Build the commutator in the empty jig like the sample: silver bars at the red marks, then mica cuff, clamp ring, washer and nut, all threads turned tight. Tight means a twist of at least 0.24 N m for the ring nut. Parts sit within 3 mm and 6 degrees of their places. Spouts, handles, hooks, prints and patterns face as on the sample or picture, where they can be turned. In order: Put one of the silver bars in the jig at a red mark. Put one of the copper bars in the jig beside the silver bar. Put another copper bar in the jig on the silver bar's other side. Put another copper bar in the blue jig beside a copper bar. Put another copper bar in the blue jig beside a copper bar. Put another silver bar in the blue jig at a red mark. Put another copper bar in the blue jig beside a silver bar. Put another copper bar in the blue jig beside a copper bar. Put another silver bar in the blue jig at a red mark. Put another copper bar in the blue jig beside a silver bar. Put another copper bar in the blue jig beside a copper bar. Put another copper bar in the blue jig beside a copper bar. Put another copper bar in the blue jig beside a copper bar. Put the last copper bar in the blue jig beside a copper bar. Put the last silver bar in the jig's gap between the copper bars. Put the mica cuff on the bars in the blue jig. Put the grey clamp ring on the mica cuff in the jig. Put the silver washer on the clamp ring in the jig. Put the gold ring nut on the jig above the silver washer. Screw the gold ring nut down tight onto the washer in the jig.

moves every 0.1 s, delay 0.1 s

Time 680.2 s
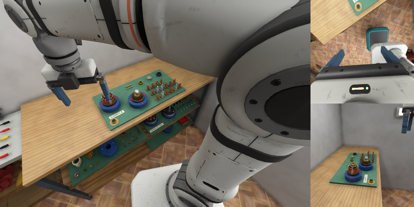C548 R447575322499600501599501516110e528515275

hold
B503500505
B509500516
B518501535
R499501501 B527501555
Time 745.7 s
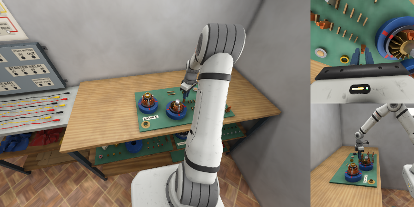C548 R553656406499600500429499430015e541538335

hold
hold
R500500500500500500485
hold
hold
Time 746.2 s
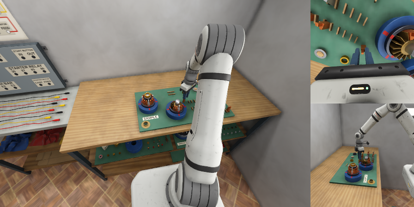C548 R553657406499600500428499430015e541538336

hold
hold
hold
R500496500
R500490500
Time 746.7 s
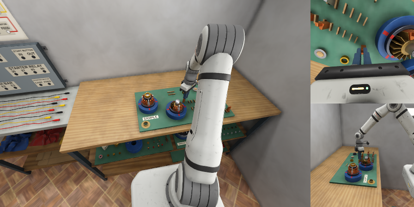C548 R553657406499600500428499430007e541538336

R500482499500495500500
R499474499500487500500
R498470498500477500500
R496469496501467500500
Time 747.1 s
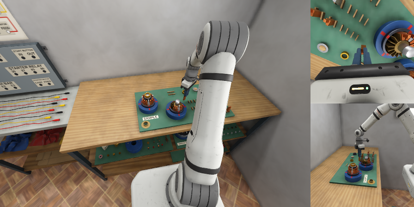C548 R552651406499600500434499425007e541536332

R495471494500462500500
R493473492500460501500
R491477491500460501500
R490479489500460500500
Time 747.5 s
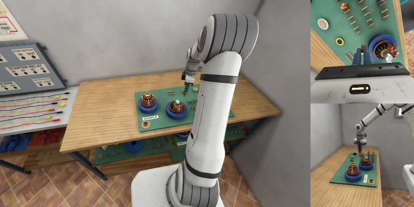C548 R550637403499600500485500401007e539531325

R489481488500460500500
R488482488500460500500
R486485487500461501500
R485487485500461500500
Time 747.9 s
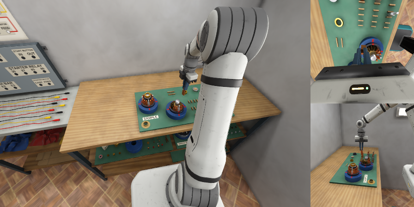C548 R545630399500600500541500409007e536526318

R485489485500460500500
R485490484500460500500
R485492484500460501500
R484494483500460501500
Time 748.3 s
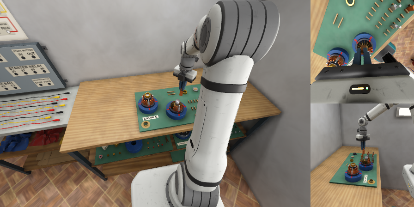C548 R540626393500600500579500438007e534523311

R483497482500460500500
R482499482500460500500
R482503481500460500500
R482509482500461501500
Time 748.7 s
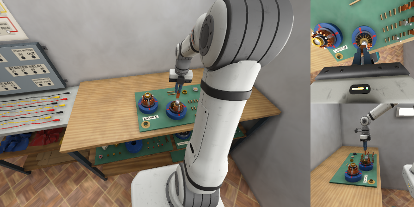C548 R532625385500600500600500497007e532520304

R485515485500463501500
R489519489499466500500
R493520493500474500500
R497518497500484500500
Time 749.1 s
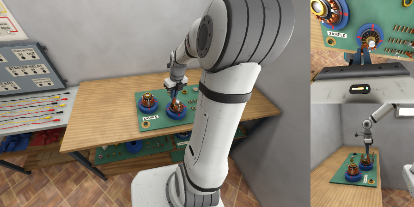C548 R526631380500600500589500546007e530520302

R499511499500493500500
R500505499
hold
hold
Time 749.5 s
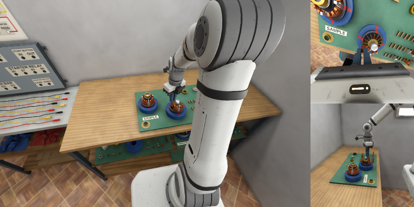C548 R526635379500600500584500555007e530520305

hold
R500503501
R501508501501500500500
R503512502
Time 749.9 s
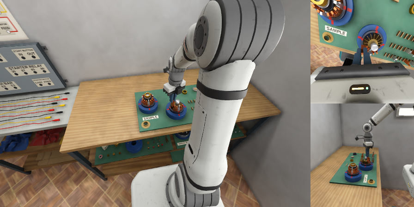C548 R526636379500600500584500554007e530521305

R504514503
R503514503
R502515501
R501513500
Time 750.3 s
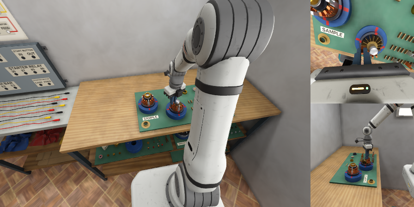C548 R527642380500600501584500554007e530522309

R500511499
R500508500
R500505500
R500502500
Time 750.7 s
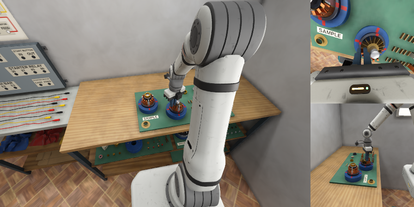C548 R527646380500600501584500554007e530523312

hold
hold
R500499500500500500510
R500499500500500500508
hold
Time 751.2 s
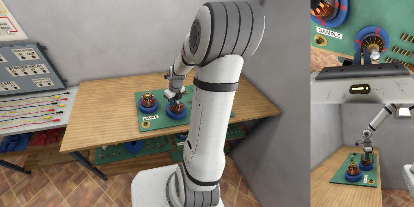C548 R527647380500600501584500554007e530523312

R500500500
R500499500
R500494500
R500487500
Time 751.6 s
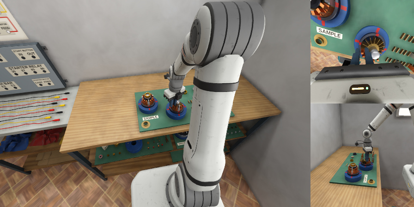C548 R527647380500600501584500554015e530523312

R500474500500499500500
R504465499500497500500
R522467498500487500500
R542478496500476500500
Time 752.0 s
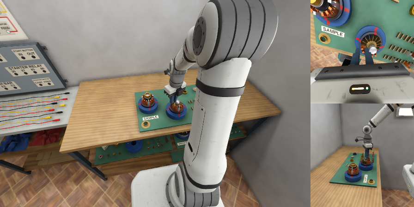C548 R527639380500600501583500555015e530521306

R554492496499469500500
R557500495500465500500
R557507495500463500500
R557512495500462500500
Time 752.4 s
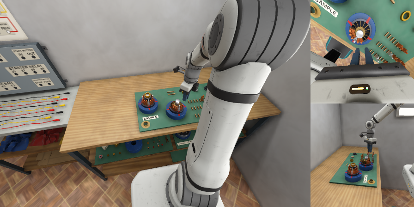C548 R547632379499600501555500584015e536520302

R555519496500462499500
R551525496500464499500
R542530497501469499500
R531532498501476499500
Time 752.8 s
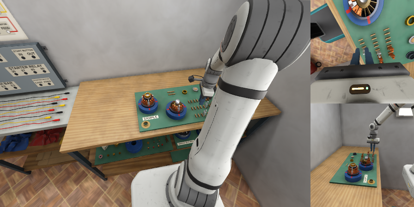C548 R566637377499600500512500599015e544522307

R517527499500485499500
R507519499500493500500
R502510499500498500500
hold
